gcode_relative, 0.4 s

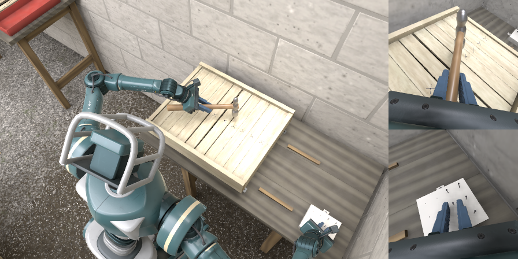R 407 -603 50, 70 -19 -69, -26 -97 1, 16. L 526 33 207, 43 -61 -67, -82 -57 -1, 20. Base. Camera -81 -406 1287, 38 34 -86, 60 -80 -5

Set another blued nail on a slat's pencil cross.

T1 G91 G1 X1.1 Y0.1 Z-7.3
T2 G91 G1 X0.0 Y0.0 Z0.0 A0.0 B0.0 C0.0 S0.0
